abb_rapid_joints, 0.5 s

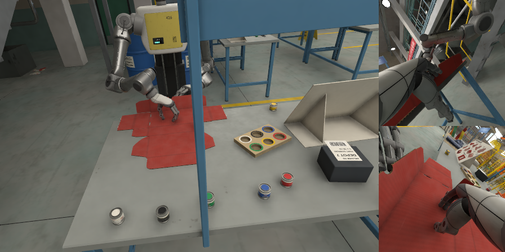R joints 32 20 -36 102 52 -78 -23, 583 -20 819, 0 0 -100, 24 97 0, 43, tips 14 21 134, 25 80 135, 7 80 135, -11 81 131. L joints -25 11 -21 132 56 -40 -51, 391 57 807, 44 -52 -73, -48 55 -68, 104, tips 9 10 133, 25 -113 135, 7 -113 136, -10 -109 132. Torso joints 741. Base. Camera 1621 50 1409, -84 3 -54, 8 99 -8
T_ROB_R: MoveAbsJ [32.3,19.8,-35.9,101.9,52.3,-78.0,-23.0], vmax, fine, tool0;
T_ROB_R: g_MoveTo 42.9;
T_ROB_R: Set_thumb [13.7,21.2,134.2];
T_ROB_R: Set_index [24.6,80.3,135.3];
T_ROB_R: Set_middle [7.1,80.2,135.0];
T_ROB_R: Set_ring [-11.2,81.0,131.4];
T_ROB_L: MoveAbsJ [-25.5,11.4,-21.2,132.3,56.0,-40.2,-51.4], vmax, fine, tool0;
T_ROB_L: g_MoveTo 103.7;
T_ROB_L: Set_thumb [8.7,10.1,133.0];
T_ROB_L: Set_index [25.0,-112.6,134.7];
T_ROB_L: Set_middle [6.6,-113.1,135.5];
T_ROB_L: Set_ring [-10.2,-109.3,132.0];
Set_torso [741.5];
Set_base [0.0,0.0,0.0];

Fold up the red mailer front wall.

T_ROB_R: MoveAbsJ [31.6,19.7,-36.1,100.9,52.0,-77.0,-23.7], vmax, fine, tool0;
T_ROB_R: g_MoveTo 41.3;
T_ROB_R: Set_thumb [14.6,23.7,134.4];
T_ROB_R: Set_index [24.0,82.8,136.0];
T_ROB_R: Set_middle [6.1,80.2,135.0];
T_ROB_R: Set_ring [-11.2,80.9,131.3];
T_ROB_L: MoveAbsJ [-15.3,5.2,-24.8,129.7,24.1,-51.9,-24.8], vmax, fine, tool0;
T_ROB_L: Set_thumb [8.9,10.4,132.7];
T_ROB_L: Set_index [25.0,-112.7,134.6];
T_ROB_L: Set_middle [6.5,-112.9,134.7];
T_ROB_L: Set_ring [-12.9,-119.3,129.5];
Set_base [-0.1,-0.1,0.0];
